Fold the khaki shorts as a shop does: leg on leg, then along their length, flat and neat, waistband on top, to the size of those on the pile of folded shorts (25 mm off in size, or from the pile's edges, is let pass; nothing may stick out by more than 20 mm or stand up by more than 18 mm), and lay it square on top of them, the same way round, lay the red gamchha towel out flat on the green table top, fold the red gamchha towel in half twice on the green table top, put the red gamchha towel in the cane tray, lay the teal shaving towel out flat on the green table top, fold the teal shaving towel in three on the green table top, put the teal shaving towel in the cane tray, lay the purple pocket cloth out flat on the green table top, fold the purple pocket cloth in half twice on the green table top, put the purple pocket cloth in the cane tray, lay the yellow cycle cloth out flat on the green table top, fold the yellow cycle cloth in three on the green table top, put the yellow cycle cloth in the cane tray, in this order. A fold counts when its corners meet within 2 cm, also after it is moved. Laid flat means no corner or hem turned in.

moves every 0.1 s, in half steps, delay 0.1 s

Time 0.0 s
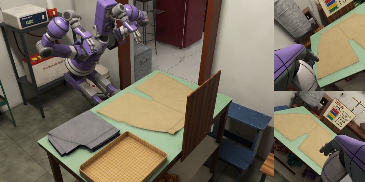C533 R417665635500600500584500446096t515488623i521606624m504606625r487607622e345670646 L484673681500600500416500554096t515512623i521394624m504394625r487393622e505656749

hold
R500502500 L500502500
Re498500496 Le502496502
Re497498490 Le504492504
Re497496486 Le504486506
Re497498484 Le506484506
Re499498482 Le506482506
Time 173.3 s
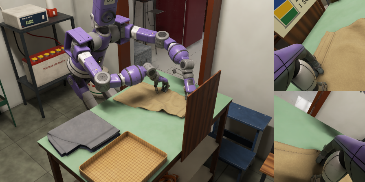C533 R535736620500600500583500556030t515524624i521569625m504570625r487570622e448692576 L575736590500600499485501599020t515471624i521436625m504436625r487441622e541670678

B508519500
B504510500
hold
hold
Rm501501500
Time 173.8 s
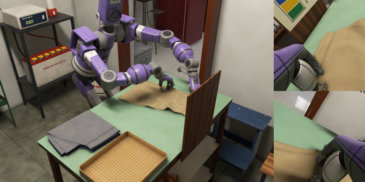C533 R540736622500600500583500556030t515525624i521570625m504570625r487570622e453692579 L580736593500600500485501599020t515471624i521436625m504436625r487441622e546670681

Rm501500500
hold
Rt500500501i500499500m500499501
hold
Rt500499501
Rm500499500
hold
R500496500500500500500 L500500500
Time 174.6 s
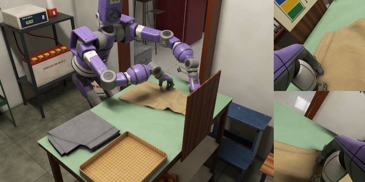C533 R540736622501600500583500556029t515525625i521570625m504570626r487570622e453692579 L580736593500600500485501599020t515471624i521437625m504436625r487441622e546670681

R500482498t501499500
R498464494t501499500
R495448488t500499500 L500502500
R491444483
R488456475502502498500
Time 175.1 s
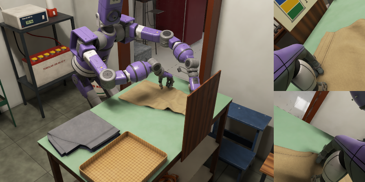C533 R539726620501600500583499556030t515524625i521569625m504569626r487570622e452688576 L580736593500600500485500599020t515471624i521436625m504436625r487441622e546670681

R484474467504504496500
R477484455504506496500
R473486446504506496500
R470488440502506496500
R468490434502506496500e444492473
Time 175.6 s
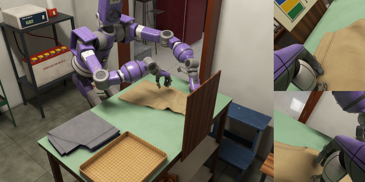C533 R533721609505600503585494552030t515524625i521569625m504569626r487570622e442687571 L580736593500600500485500599020t515471624i521436625m504436625r487441622e546670681

R464490426504506496500e440490474
R461490424504504496500
R459494422504504496500
R459496420504506496500
R461498424504506496500
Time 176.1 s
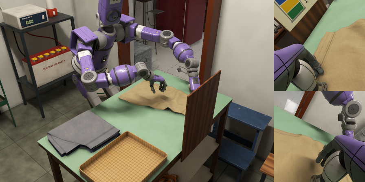C533 R523719589509599505587489548030t515524625i521569625m504569626r487570622e426686565 L580736593500600500485500599020t515471624i521436625m504436625r487441622e546670681

R461498424502506494500
R462500432502504494500
R462502432504504492500
R462506436506502492500
R464510438506502492500e456500499
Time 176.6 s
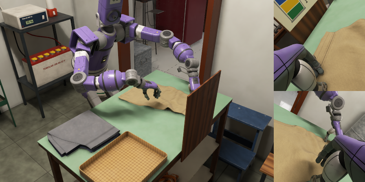C533 R513719571516598508588482544030t515524625i521569625m504569626r487570622e413686564 L580736593500600500485500599020t515471624i521436625m504436625r487441622e546670681

R464512438505502490500e458500501
R462516438505504490500
R462518440505504490500
R462520442505502490500
R467518450504502492500
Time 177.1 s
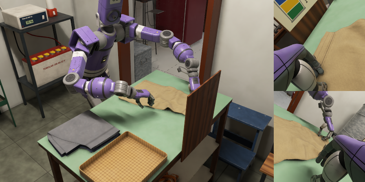C533 R503723556526596512587471541030t515524625i521569625m504569626r487570622e404688565 L580736593500600500485500599020t515471624i521436625m504436625r487441622e546670681

R478512465502502496500
R489506485502500498500
R498502496
hold
hold
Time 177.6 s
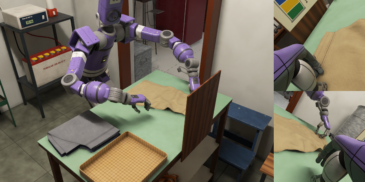C533 R501724551528595513586469540030t515524625i521569625m504569626r487570622e402689565 L580736593500600500485500599020t515471624i521436625m504436625r487441622e546670681

R514496503498506502500t500504500i500497500m500496500r500496500
R530492506496510504500t500506500i500495500m500494500r500495500
R549490509496516504500t500506500i500495500r500495500
R561490512494522506500t500505500i500495500m500495500r500495500
R567490512494524506500t500504499i500498499m500498499
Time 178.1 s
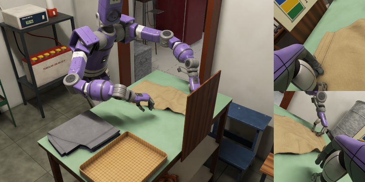C533 R509723553526596508591473531019t515530625i521564625m504563626r487564622e407688565 L580736593500600500485500599020t515471624i521436625m504436625r487441622e546670680

R567490512494524506500t501513496i500493498m500495498e546484493
R567494512494524506500t500503499i500498500m500499499
R567494512494526506500t500508498i500496499m500497499
R567498512494526506500t501510496i500494498m500497499
R567498510494524506500t499495502i500501501m500502501
